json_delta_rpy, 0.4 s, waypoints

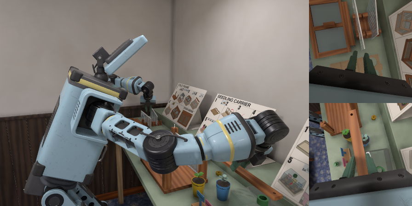R 466 -566 202, 3 52 -86, 100 -5 0, 29. L 497 388 166, 18 44 -88, 91 -42 -2, 19. Base. Camera -53 -1082 580, 37 90 -22, 93 -38 0

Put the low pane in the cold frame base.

{"right": {"position": {"x": 0.0, "y": 0.1, "z": 0.9}, "grip": 0.00}, "left": {"position": {"x": 28.8, "y": 146.3, "z": -20.2}, "rotation": {"roll": 1.2, "pitch": -1.1, "yaw": 21.9}}, "base": {"forward": -0.1, "left": -0.2, "turn_left": 0.0}}
